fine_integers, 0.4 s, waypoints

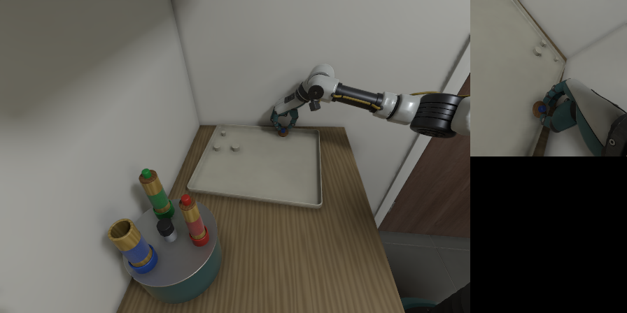R 516 -660 799, -3 -17 -99, 99 -12 -1, 24, tips 15 27 124, 24 66 125, 6 66 125, -10 40 66, -22 39 59. Base. Camera 609 91 1325, 11 -74 -67, -99 -6 -9
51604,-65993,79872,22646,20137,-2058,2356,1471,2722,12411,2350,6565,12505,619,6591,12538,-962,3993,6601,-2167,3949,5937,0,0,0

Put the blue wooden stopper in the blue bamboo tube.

51845,-66018,78535,22602,20099,-2047,1017,1476,3315,12412,2350,5866,12504,618,5717,12536,-965,3985,6602,-2124,3947,5873,0,3,0
